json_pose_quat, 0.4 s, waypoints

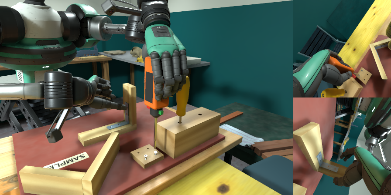R 476 -13 108, 28 86 -43, -95 32 2, 62, tips 15 8 125, 24 85 126, 6 85 125, -10 40 66, -21 39 59. L 646 -59 191, -1 2 -100, -74 67 2, 32, tips 29 -27 123, 18 -77 125, 3 -71 125, -12 -68 122, -28 -71 109. Base. Camera 862 -392 312, -55 76 -33, 81 59 0
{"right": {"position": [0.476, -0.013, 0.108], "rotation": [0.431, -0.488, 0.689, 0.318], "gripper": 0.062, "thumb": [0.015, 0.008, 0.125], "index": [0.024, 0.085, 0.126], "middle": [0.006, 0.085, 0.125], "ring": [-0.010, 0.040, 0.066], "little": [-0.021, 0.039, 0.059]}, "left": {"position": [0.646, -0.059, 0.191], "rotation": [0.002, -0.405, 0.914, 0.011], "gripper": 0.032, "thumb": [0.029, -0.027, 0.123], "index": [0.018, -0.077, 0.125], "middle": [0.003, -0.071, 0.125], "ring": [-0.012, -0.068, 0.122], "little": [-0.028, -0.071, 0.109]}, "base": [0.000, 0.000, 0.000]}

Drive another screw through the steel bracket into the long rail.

{"right": {"position": [0.463, -0.050, 0.105], "rotation": [0.331, -0.530, 0.742, 0.242], "index": [0.024, 0.086, 0.126]}, "left": {"position": [0.647, -0.061, 0.189], "rotation": [0.006, -0.382, 0.924, 0.011], "gripper": 0.017, "thumb": [0.025, -0.066, 0.104], "index": [0.019, -0.053, 0.119], "middle": [0.005, -0.056, 0.119]}}
